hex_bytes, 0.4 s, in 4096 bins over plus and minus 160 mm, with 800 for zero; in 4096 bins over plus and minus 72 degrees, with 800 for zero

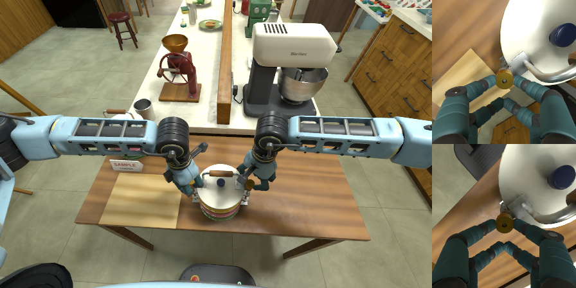R 118 518 257, 0 100 0, -72 1 69, 20, tips 18 -17 130, 19 19 131, -19 6 127, -19 -7 127. L -89 518 240, 0 100 0, 72 0 -69, 19, tips 19 18 130, 19 -17 130, -19 -6 126, -19 5 126. Base. Head 4 53. Camera 683, 0 80 60, 100 0 0

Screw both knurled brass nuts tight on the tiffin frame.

85774B7FD7FE802D45F717FE8117FA8007F07F680080280B8008018178547528028037FBD48F7480282382B8007D38448007BD85C800842858800800800800800
